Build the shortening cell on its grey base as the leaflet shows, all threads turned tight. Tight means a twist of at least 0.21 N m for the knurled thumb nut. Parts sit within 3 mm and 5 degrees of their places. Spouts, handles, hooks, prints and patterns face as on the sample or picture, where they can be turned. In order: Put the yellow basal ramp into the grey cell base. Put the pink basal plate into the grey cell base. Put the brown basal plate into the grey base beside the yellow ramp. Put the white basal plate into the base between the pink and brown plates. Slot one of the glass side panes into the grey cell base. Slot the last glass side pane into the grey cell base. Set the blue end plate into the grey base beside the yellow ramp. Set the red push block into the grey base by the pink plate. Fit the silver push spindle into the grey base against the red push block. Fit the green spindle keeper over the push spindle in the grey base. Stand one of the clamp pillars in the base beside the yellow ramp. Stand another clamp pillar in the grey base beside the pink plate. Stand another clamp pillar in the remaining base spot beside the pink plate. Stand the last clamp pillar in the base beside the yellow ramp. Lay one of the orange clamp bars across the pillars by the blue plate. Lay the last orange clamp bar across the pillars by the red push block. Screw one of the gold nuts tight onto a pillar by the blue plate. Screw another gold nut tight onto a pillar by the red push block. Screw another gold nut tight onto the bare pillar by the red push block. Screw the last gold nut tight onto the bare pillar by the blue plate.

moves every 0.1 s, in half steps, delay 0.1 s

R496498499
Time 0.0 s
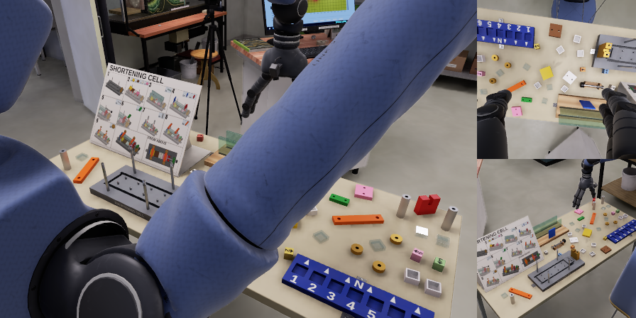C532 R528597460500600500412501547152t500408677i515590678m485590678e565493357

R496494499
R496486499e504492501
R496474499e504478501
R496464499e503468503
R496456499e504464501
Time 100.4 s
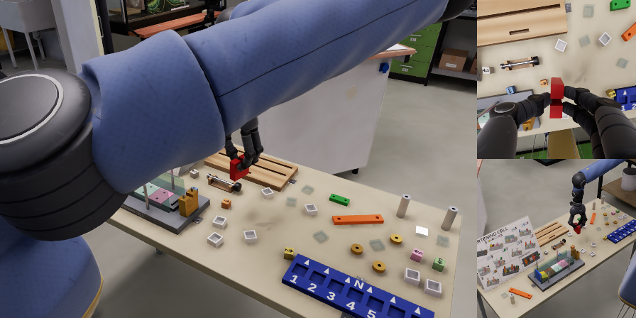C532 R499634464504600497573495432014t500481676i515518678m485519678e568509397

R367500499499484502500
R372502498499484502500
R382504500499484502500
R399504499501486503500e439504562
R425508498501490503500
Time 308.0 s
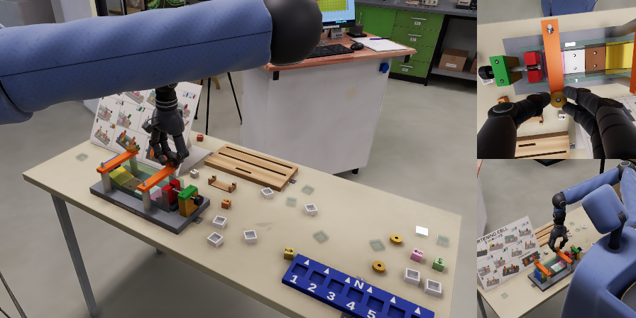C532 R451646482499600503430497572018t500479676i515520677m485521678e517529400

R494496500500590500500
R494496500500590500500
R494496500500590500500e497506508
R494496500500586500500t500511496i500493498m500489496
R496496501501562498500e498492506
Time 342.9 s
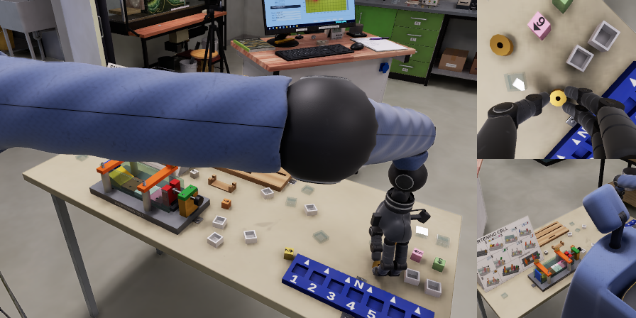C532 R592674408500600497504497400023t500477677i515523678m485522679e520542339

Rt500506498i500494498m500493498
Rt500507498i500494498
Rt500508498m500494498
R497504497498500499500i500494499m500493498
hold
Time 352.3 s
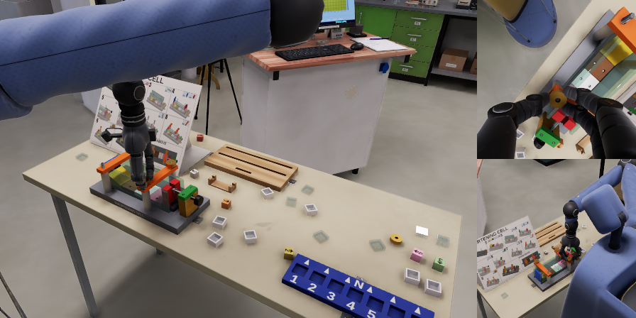C532 R435646457501600501500499600019t500478676i515520677m485519678e516521399

R494498498500556500500
R494498498500546500500e509532486
R494500498500530500500e509542486
hold
R496498499
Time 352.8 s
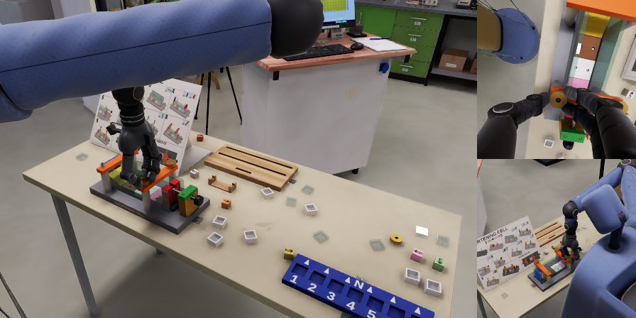C532 R435646457501600500542499591019t500479676i515520677m485520678e516525399

hold
R496500499t500509497i500492497m500491497
R496498499503498499500t500504499i500497499m500496499
R494496498503494499500t500499500i500501500m500501500e500488494
R494496498503478499500t500498500i500502500m500502500e498470495
R496494499501456498500t500496500i500502500m500503500
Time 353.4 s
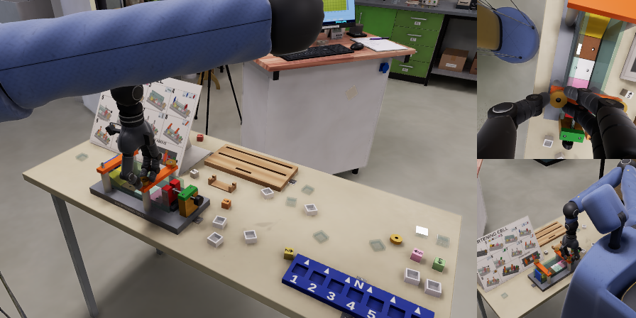C532 R435646457502600502538498593021t500478677i515522678m485521678e516524399

R498494499500434500500t500496500i500504500m500503500e501494484
R500494500500416500500t500496500i500504500m500504499
R501494498500412500500t500497500m500503499
R501496498500410500500m500502500e505504479
R500498500500408500500
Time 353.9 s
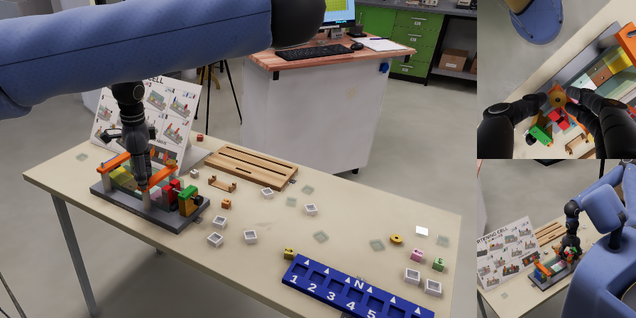C532 R435645457500600502468498595031t500472677i515526678m485526678e516521397

R499498502500408500500e503502484
R497498501500410500500
R497496501500410500500e501500490
R497498501500406500500
R497498501501408498500
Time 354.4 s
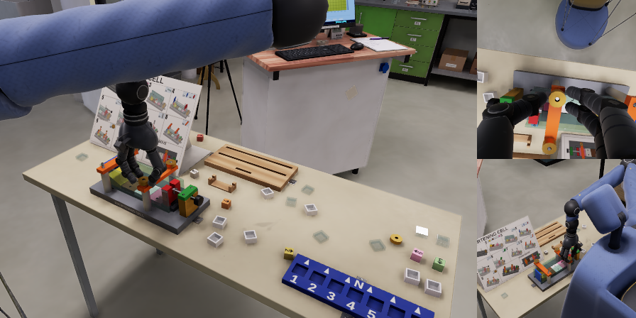C532 R436645458498600501407498536032t500472677i515526678m485527678e517520396

R497498501501410498500e501498498
R497496503500408500500
R497496503500406500500e497496501
R497498501500404500500
R496498501500404500500e499496504
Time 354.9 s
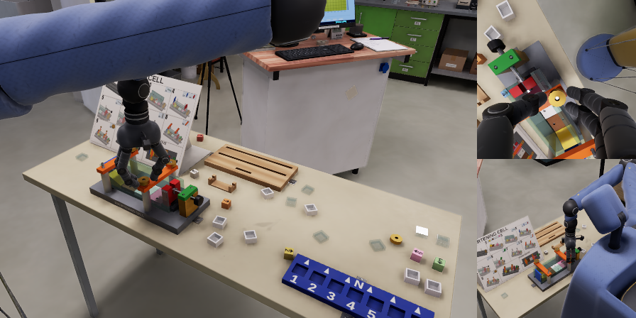C532 R436645458498600499413498451032t500472677i515526678m485527678e516519397

R496498501500404500500
R495496502501406498500
R494498500501406498500e497496508
R494498500500402500500
R494496500500404500500e496494507
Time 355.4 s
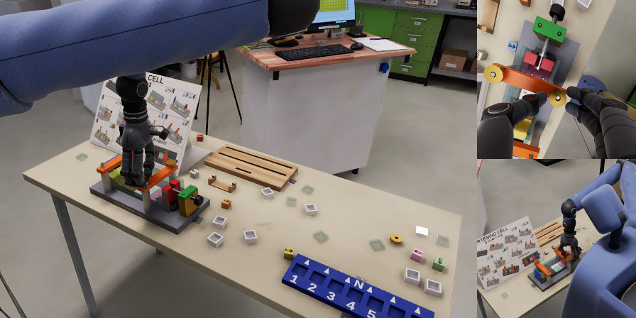C532 R435645459500600497487497401032t500472677i515526678m485527678e515518401

R494498498500406500500
R494498498500404500500e496496505
R494498498500404500500
R494496498500406500500
R495498496500404500500e501498496
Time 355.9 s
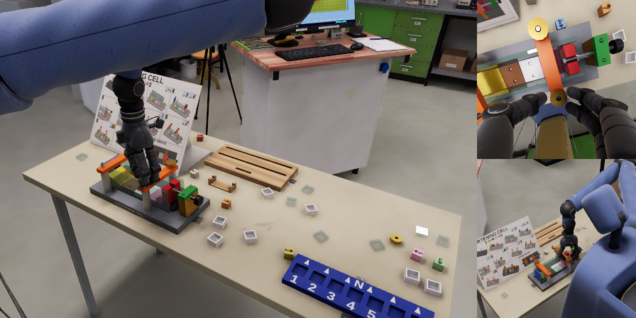C532 R434645459502600497571497430032t500472677i515526678m485527678e513516404

R497498497500406500500
R497496497500404500500e500498494
R497496497500404500500
R497498497500406500500e504502489
R497500497500408500500
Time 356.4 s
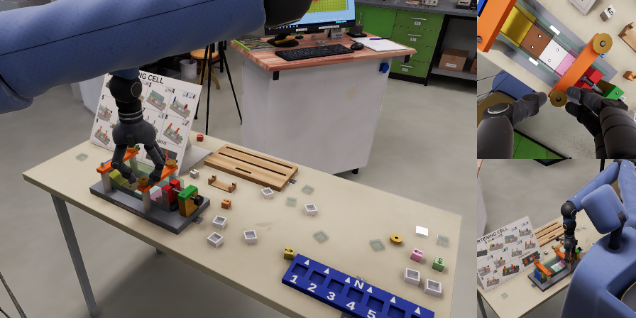C532 R434645458503600499600497504032t500472677i515526678m485527678e513515405

R497500497502410501500e503504484
R499500497502416501500
R499500497500432500500
R497500497500464500500
hold
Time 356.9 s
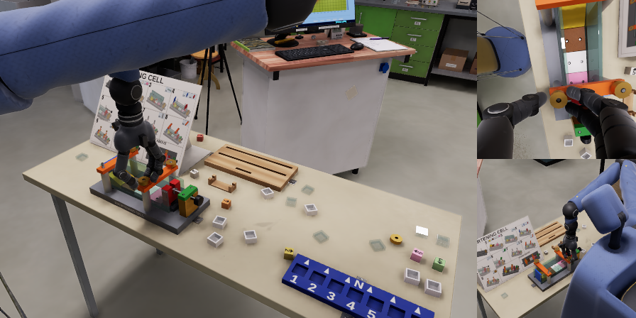C532 R435646457502600501565498576032t500472677i515526678m485527678e514515403

hold
R498498499501504498500t500502500i500498500m500498500
Rt500505500i500496500m500495500
R498498499500504500500
R498498499500506500500t500505500i500496500m500495500
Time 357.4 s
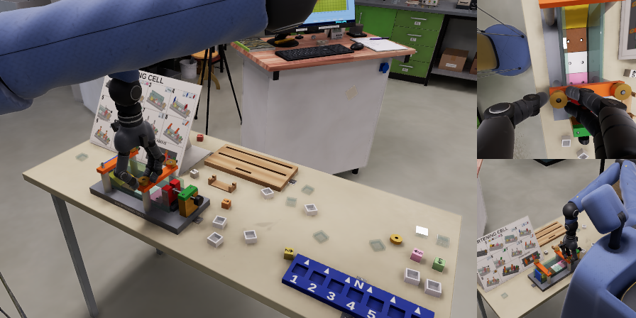C532 R435646457503600502565497576029t500474677i515525678m485525678e514515403

R496498499500510500500t500501500i500501500m500499500
R496496501500516500500t500505498i500497499m500496498
R496496501500532500500t500510496i500492498m500491497
R496498501500552500500t500513495i500490497m500488496e497498501
R496498501500572500500
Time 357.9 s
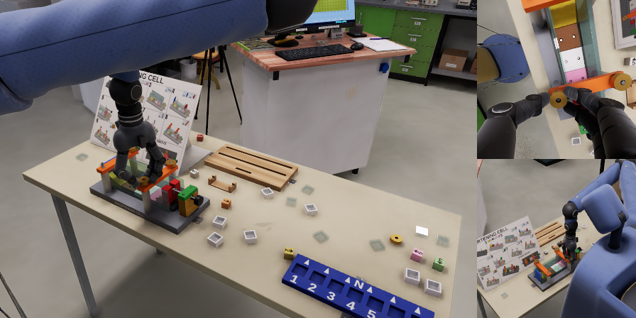C532 R435646458503600501579497561021t500479676i515521677m485523678e514516403

R496496501500588500500t500512495i500491497m500487496
R496496501500594500500t500512496e500504500
R497496501500596500500
R497496501500596500500m500488496
R497496501500594500500e503506492
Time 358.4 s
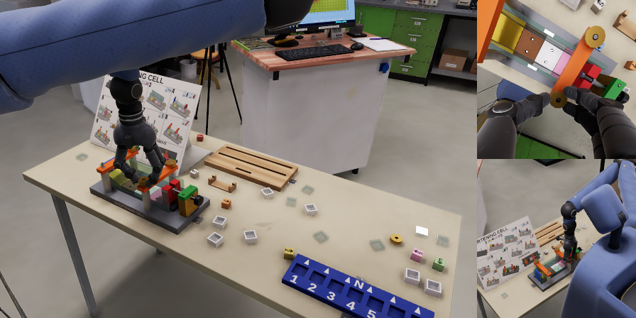C532 R435646458503600499598497481019t500479676i515520677m485522678e513515405

R497498501500596500500
R497496501500594500500e504506489
R498496499500596500500
R498496499500596500500e508508482
R498496499500596500500
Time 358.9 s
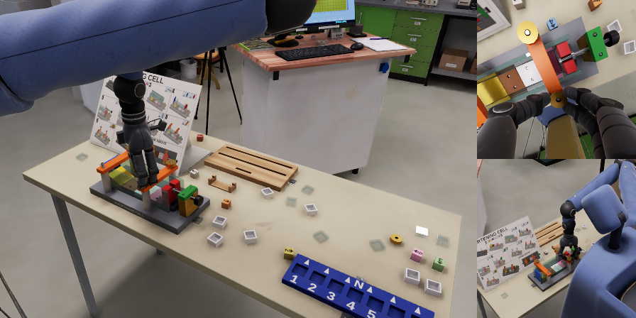C532 R435646459501600497545497411019t500479676i515520677m485521678e514517404

R498498499500596500500e506508483
R499496497500596500500
R499496497500596500500
R497496497500594500500e507510479
R497496497500594500500
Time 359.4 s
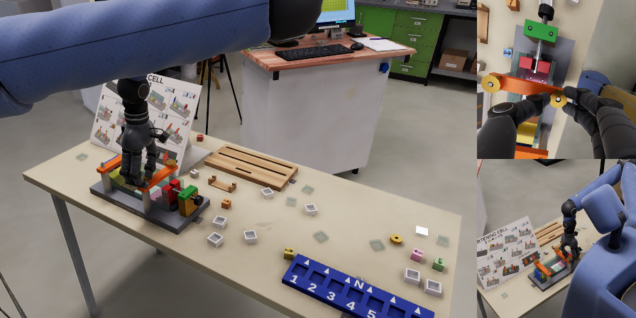C532 R436646459498600498456497410019t500479676i515520677m485521678e515519400

R497496497500594500500e504508482
R497496497500594500500
R497496497500594500500e507508479
R495496496500594500500
R495496496500594500500e505506485
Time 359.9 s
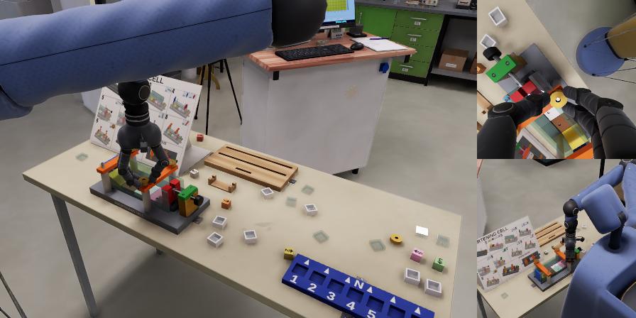C532 R436646458498600500402498479019t500479676i515520677m485521678e516520397

R495496496500592500500
R495496496500592500500e504506489
R494496498500592500500
R494496498500590500500e506504489
R494496498500590500500
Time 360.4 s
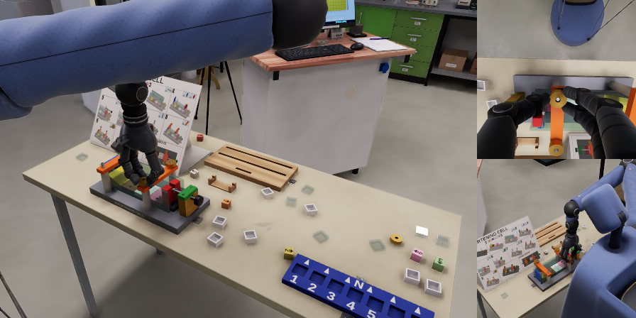C532 R436646457499600502422498562019t500479676i515520677m485521678e517521396

R492496497500590500500e504502493
R494496498500590500500e501500496
R494496498500590500500
R494496500500588500500e503504499
R494496500502562501500
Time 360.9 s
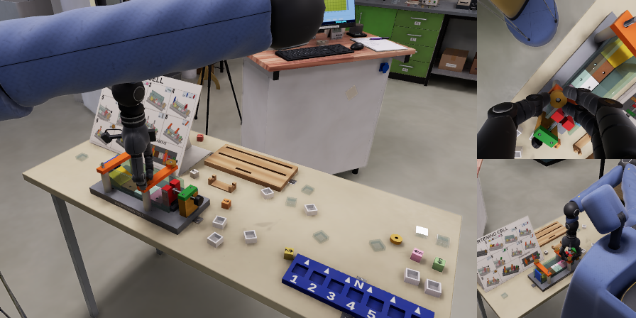C532 R435646457501600502496498600019t500479676i515520677m485521678e516521398

R494496498502528501500
R496496499500512500500
R496496499500508500500
R496496501500506500500
R496496501500508500500
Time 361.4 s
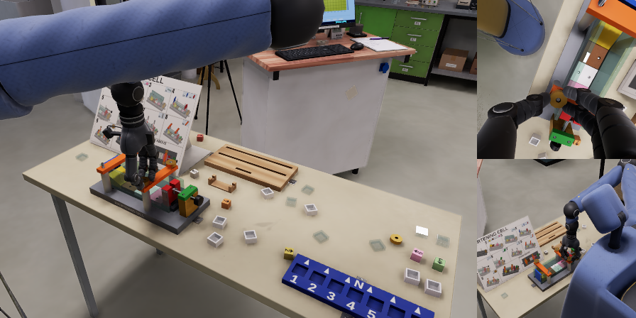C532 R435646457502600502520498598019t500479676i515520677m485521678e516522399

R496496499501508498500
R496496499501508498500
R496496501500508500500
R496496501500508500500
R496496499500506500500
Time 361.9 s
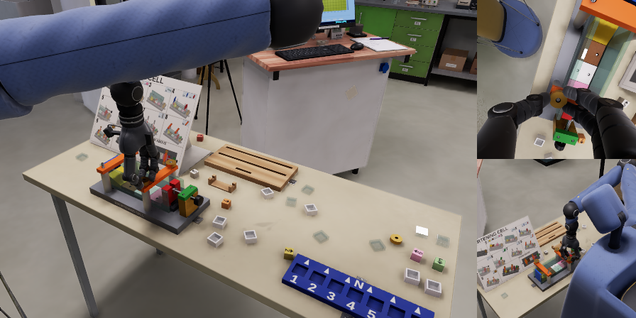C532 R435646457502600502528498596019t500479676i515520677m485521678e516522400

R496496499500506500500
R496496499500508500500
R496496499500508500500
R496496501500508500500
R493496502500508500500e505524491
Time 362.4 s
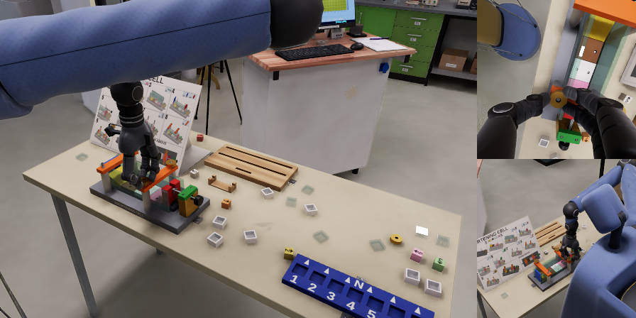C532 R435646457502600501535498594019t500479676i515520677m485521678e516522400

R491496501502506501500e511566480
R491496501502508501500e515598474
R498496499500508500500e517598470
R499496497501506498500e510568478
Re505530485
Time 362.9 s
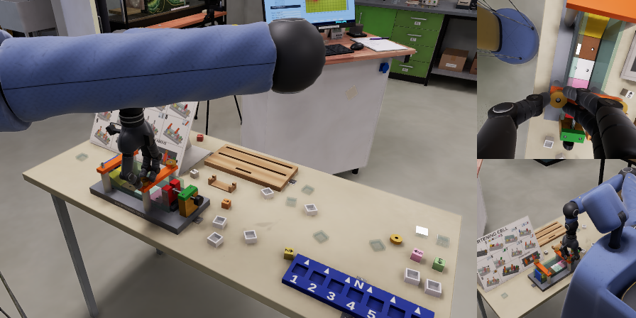C532 R435646457502600501541498591019t500479676i515519677m485521678e518538397

R498496499
R498496499500500500500
R498496499t500511496i500494498m500491497
R498496499500498500500t500505498i500497499m500496499e501496490
R496496499500494500500t500499500i500501500m500501500e501486492
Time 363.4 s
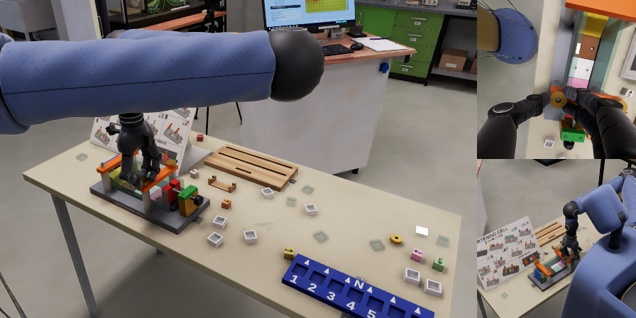C532 R435646457502600502542498591019t500479676i515520677m485521678e518542396

R496494499500476500500t500498500i500502500m500502500e501464492
R496494499500456500500t500497500i500503500m500503500e498446495
R498494499500436500500t500496500i500504500m500504500
R498494499500418500500i500503500e506490477
R501494498500410500500t500497500
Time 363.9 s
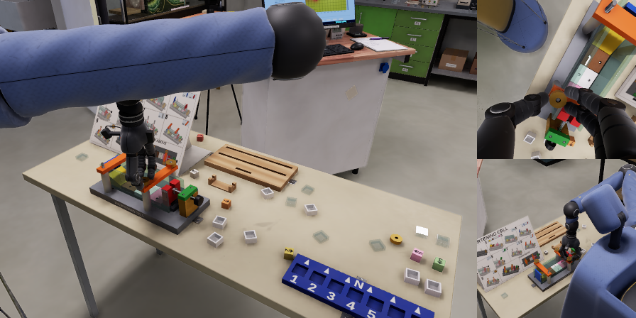C532 R435645457501600502503498600027t500475676i515524677m485526678e518533396

R503496499500410500500i500501500
R500498500500408500500t500498500i500501500e505500480
R497498501500406500500i500502500
R497496503501408498500
R497498501501408498500e504502489
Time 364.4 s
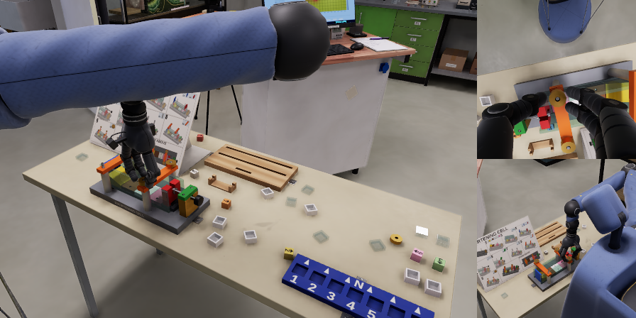C532 R436645458499600502425498566032t500472676i515526677m485527678e519532394

R497498501500408500500
R497498501500408500500
R497498501500408500500e499498497
R497496501500410500500
R497496503500408500500
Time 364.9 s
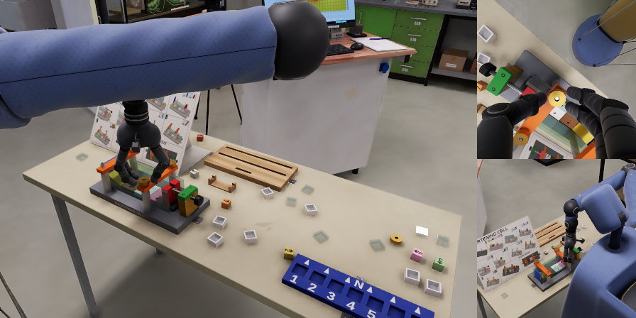C532 R436645458497600500401497484033t500472676i515527678m485527678e518532394

R497498503501406498500e498498506
R496498501501404498500
R496496501500404500500
R496496501500404500500e499496502
R494498500500406500500
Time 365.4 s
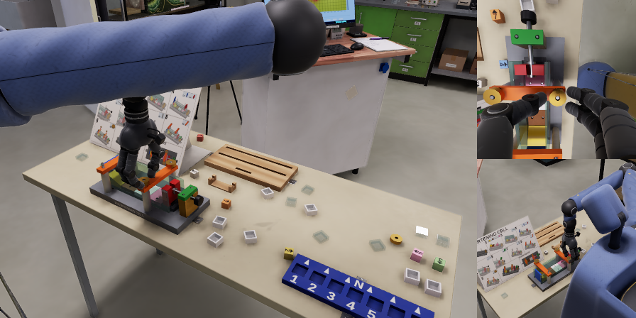C532 R435645459498600498452497412033t500472676i515527678m485527678e518531397

R494498500500404500500
R494496500501404498500e501496504
R494496500501404498500
R494498498500404500500e500494500
R495498496500404500500
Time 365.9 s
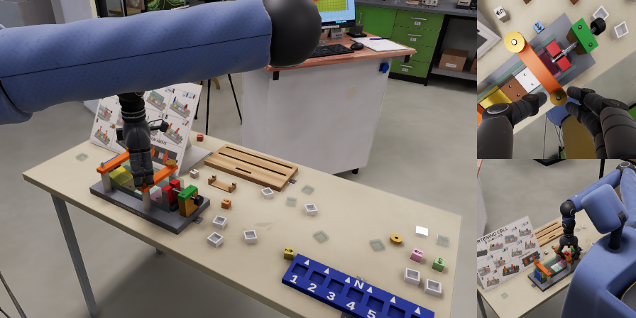C532 R435645459501600497532497405033t500472676i515527678m485527678e516529401

R495496496500406500500
R494498498500404500500e501500496
R496498499500404500500
R497498497500404500500
R497498497500404500500e501500490
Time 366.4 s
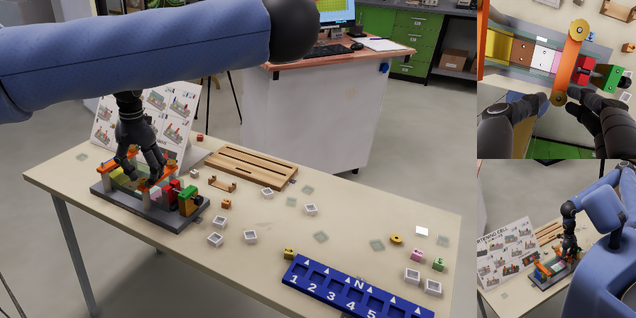C532 R434645458503600498597497477033t500472676i515527678m485527678e516528402

R497498497501406498500
R497498497501406498500
R497500497500412500500e503486486
R497500497500418500500e500466487
R499500497500434500500
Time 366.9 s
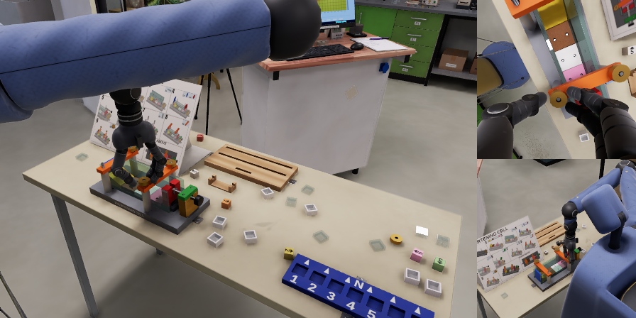C532 R434645458503600501580497560033t500472676i515527678m485527678e516527401

R499500497500464500500
R498498499
hold
hold
R496498499500502500500t500504500i500496500m500495500e500488494
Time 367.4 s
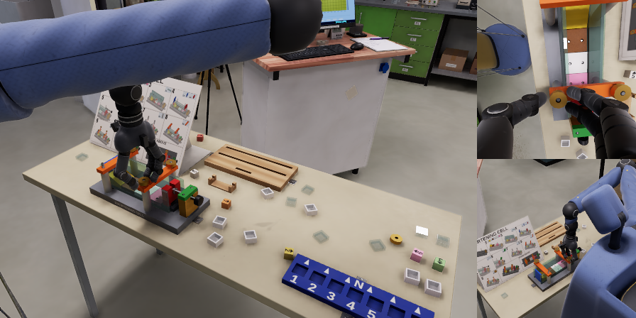C532 R435646457503600501564497577033t500472676i515527678m485527678e516524400

R496498499500504500500e496478499
R496496499500504500500t500504500m500495500e497480497
R498496499500506500500t500504501i500496501m500499500e498484495
R498496499500510500500
R498498499500516500500t500502499i500499500m500497499
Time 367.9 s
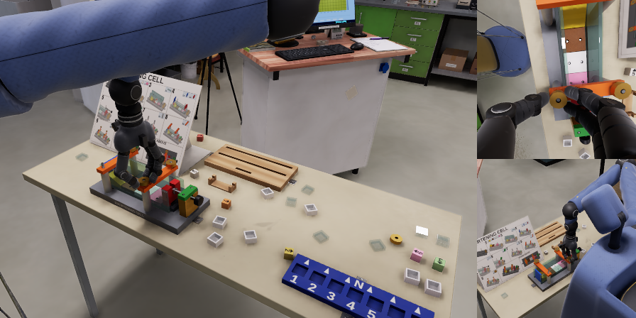C532 R435646458503600501567497574024t500477677i515523678m485524679e515519402

R496498499500532500500t500507497i500496498m500492498
R496498499500552500500t500512494i500492496m500488496
R496498501500574500500t500513495i500490496m500488496e497500503
R496496501500586500500t500513495i500489497m500487496
R496496501500594500500i500490497
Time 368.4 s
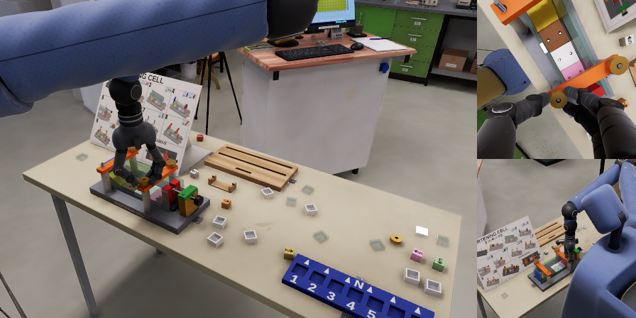C532 R434646458503600500594497534021t500478676i515522677m485522678e514519403

R496496501500594500500e501504498
R496496501500594500500
R497496501500596500500e503504492
R498496499500596500500
R496496499500594500500
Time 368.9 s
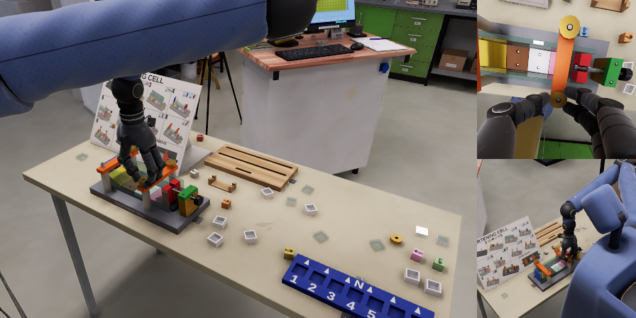C532 R435646459502600498589497455021t500478676i515521678m485522678e514519404

R498496499500596500500e505506485
R498496499500598500500
R496496499500596500500
R496496499500596500500e510508478
R496496499500596500500
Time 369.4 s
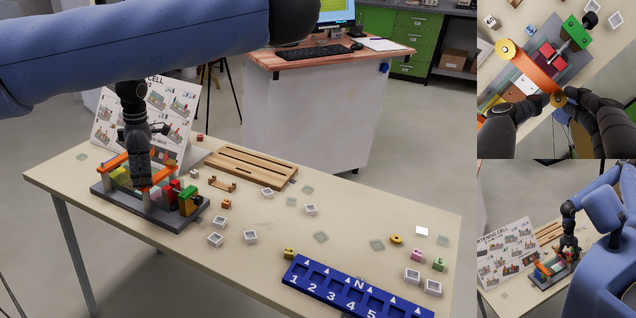C532 R435646459500600497510497401021t500478676i515521678m485521678e515521402

R496496499500596500500e507508479
R497496497500596500500
R497496497500594500500e508508475
R496496499500596500500
R496496499500596500500e507508479
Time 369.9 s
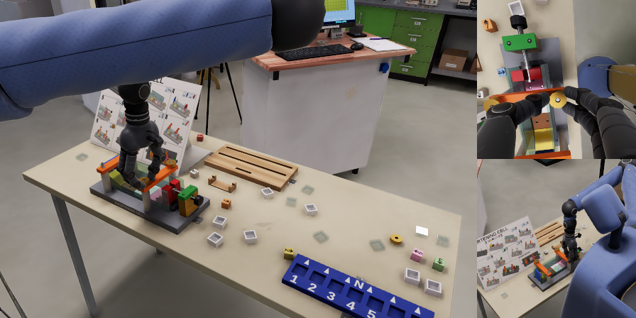C532 R436646458498600498427497431021t500478676i515521678m485521678e516522398

R496496499502594501500
R494496498502592501500e505508479
R494494498500592500500
R494496498500594500500
R494496498500592500500e504504489
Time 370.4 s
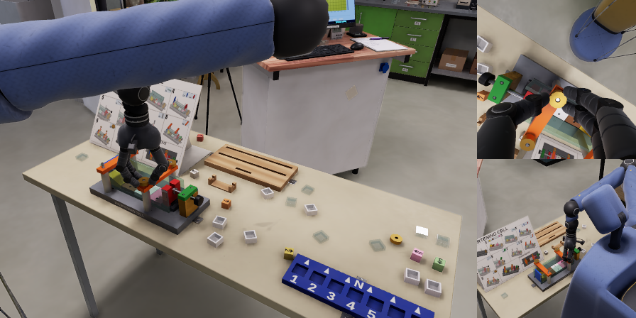C532 R436646458498600501401498514021t500477676i515521677m485521678e517524395

R494494498500590500500
R494496498500590500500
R494496498500590500500e503502492
R494494498500590500500
R494494498500592500500
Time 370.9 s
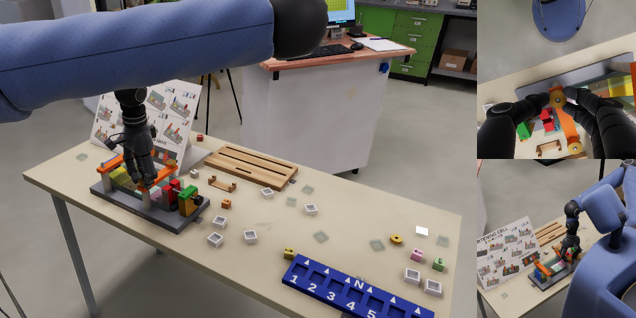C532 R436646457500600502447498585021t500477676i515520677m485521678e517525396

R494496498500590500500e500502500
R494496500500588500500
R494494500500564500500
R496494499500530500500
R496496499500514500500
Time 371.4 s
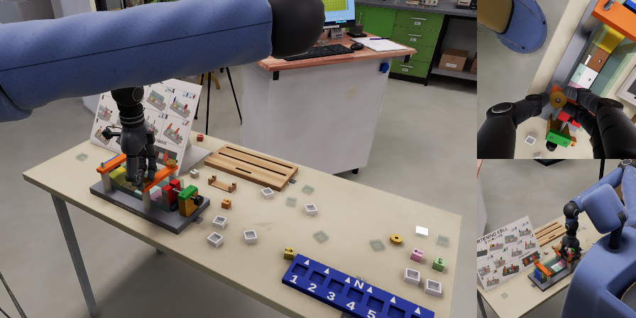C532 R435646457502600502516498599021t500478676i515521677m485521678e517525398

R496494499500512500500
R496494499500510500500
R496496499500510500500e500496494
R496494499501510498500
R496494499501510498500
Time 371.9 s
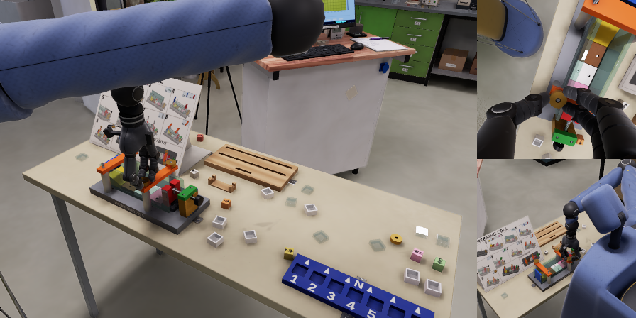C532 R435646457502600502526498597021t500478676i515521678m485521678e516525399

R496496499500512500500
R496496499500512500500
R496494499500510500500e507518486
R496496499500510500500e511542480
R494496500500510500500e513574479
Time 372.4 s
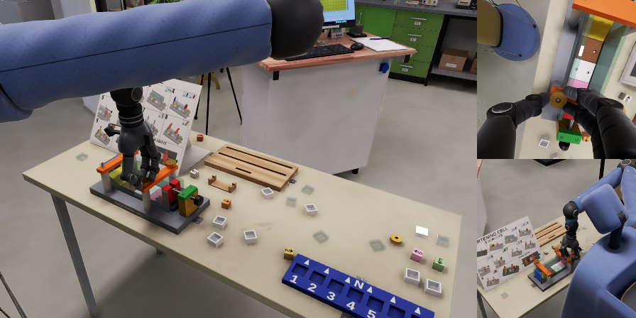C532 R435646457502600502536498593021t500478676i515521678m485521678e516526399

R496494499500510500500e513592475
R499496497500508500500e511572474
R499496497e506532481
Re502510488
hold
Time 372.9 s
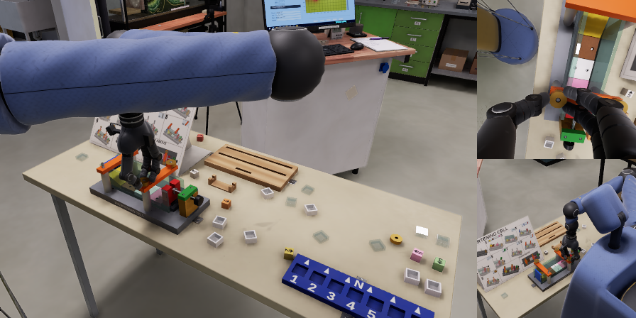C532 R435646457502600502542498591021t500478676i515521678m485521678e519542396

Rm500489496
Rt500506498i500496498m500495498
R496494499500496500500t500499500i500501500m500501500e500486494
R496494499500480500500t500498500i500501500m500502500e500468494
R498494499500460500500t500497500i500502500m500502500e498452493
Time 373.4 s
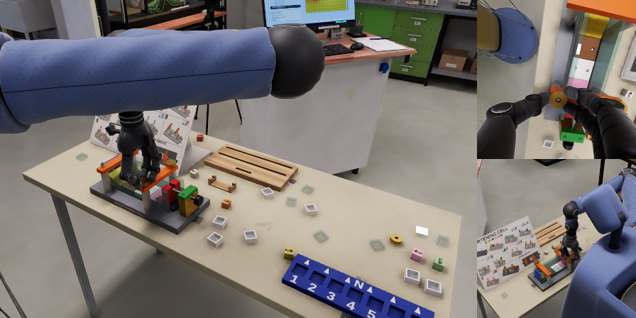C532 R435646457502600502538498592023t500477676i515522678m485523678e518541396

R499494497500440500500t500497500i500503500m500503500e497458490
R500492500500420500500m500503500
R500494500500412500500i500502500m500503500
R501496498500410500500t500499500e506502477
R500496500500408500500t500499500i500501500
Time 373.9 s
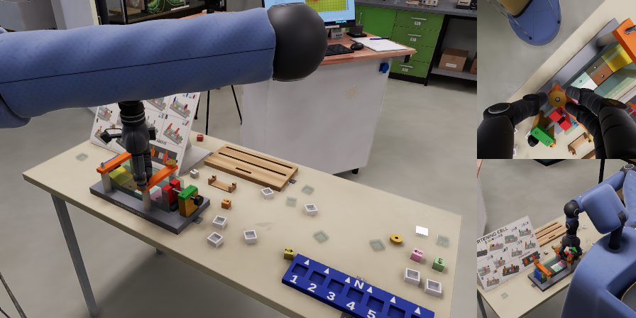C532 R435645457500600502472498596030t500473676i515525678m485527678e518533395

R497498501501408498500t500499500i500501500e505500485
R497498501500408500500t500499500i500501500
R497496501500406500500
R497498501500408500500e504500489
R497498501501408498500
